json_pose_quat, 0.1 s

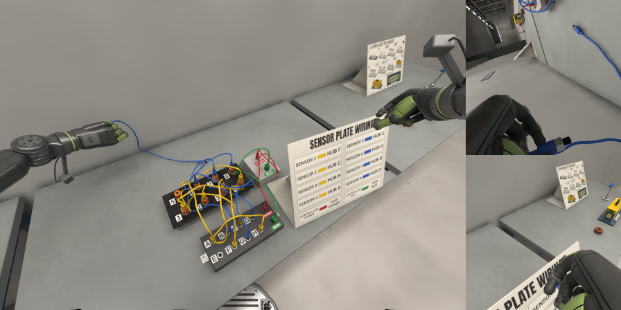R 466 -357 340, 29 36 -89, 77 -64 -1, 13, tips 18 27 106, 18 67 108, 6 43 75, -10 40 66, -21 39 59. L 590 416 196, 91 8 -41, -9 100 -1, 2, tips 18 -34 106, 18 -57 107, 7 -45 62, -10 -43 56, -22 -42 51. Base. Head 0 48. Camera 101 1 618, 67 0 -74, 0 -100 0
{"right": {"position": [0.466, -0.357, 0.340], "rotation": [0.105, -0.879, -0.412, -0.215], "gripper": 0.013, "thumb": [0.018, 0.027, 0.106], "index": [0.018, 0.067, 0.108], "middle": [0.006, 0.043, 0.075], "ring": [-0.010, 0.040, 0.066], "little": [-0.021, 0.039, 0.059]}, "left": {"position": [0.590, 0.416, 0.196], "rotation": [0.542, -0.039, 0.839, 0.022], "gripper": 0.002, "thumb": [0.018, -0.034, 0.106], "index": [0.018, -0.057, 0.107], "middle": [0.007, -0.045, 0.062], "ring": [-0.010, -0.043, 0.056], "little": [-0.022, -0.042, 0.051]}, "base": [0.000, 0.000, 0.000], "head": [0.000, 0.839]}

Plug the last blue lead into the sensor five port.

{"right": {"index": [0.017, 0.067, 0.108], "little": [-0.022, 0.039, 0.059]}, "left": {"rotation": [0.542, -0.039, 0.839, 0.023], "gripper": 0.000, "thumb": [0.018, -0.041, 0.103], "index": [0.019, -0.050, 0.103], "ring": [-0.011, -0.043, 0.056], "little": [-0.021, -0.042, 0.052]}, "head": [-0.001, 0.837]}
